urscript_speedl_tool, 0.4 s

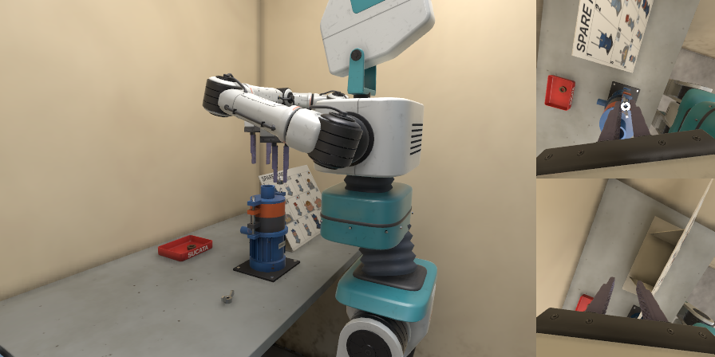R -29 154 1401, 0 100 0, 96 0 -28, 50. L 41 179 1104, 0 100 0, 99 0 -13, 20. Base. Camera 457, 0 16 99, 100 -1 0

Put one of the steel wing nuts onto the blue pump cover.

speedl(in_tool([0.000, 0.000, 0.000, 0.00, 0.00, 0.00]), a=5) # right
rq_move(155) # right
speedl(in_tool([0.000, 0.003, 0.043, 0.00, 0.00, 0.00]), a=5) # left
rq_move(255) # left
set_base([0.000, 0.000, 0.000])
